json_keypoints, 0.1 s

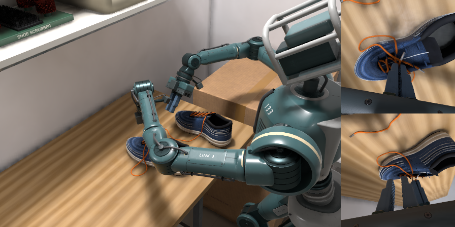R 523 -109 163, 20 57 -80, -89 45 10, 14. L 541 30 121, -4 -4 -100, -69 73 0, 3. Base. Camera 24 884 919, 37 -73 -57, -90 -43 -3
{"right": {"points": [498.8, -177.5, 258.2, 537.7, -116.7, 160.9, 507.4, -101.5, 164.2]}, "left": {"points": [545.8, 34.6, 240.5, 533.0, 38.2, 120.7, 548.5, 21.7, 120.7]}, "base": [0.0, 0.0, 0.000]}

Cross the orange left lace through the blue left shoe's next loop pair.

{"left": {"points": [546.0, 35.0, 237.5, 533.4, 36.8, 117.8, 547.6, 22.7, 117.7]}}
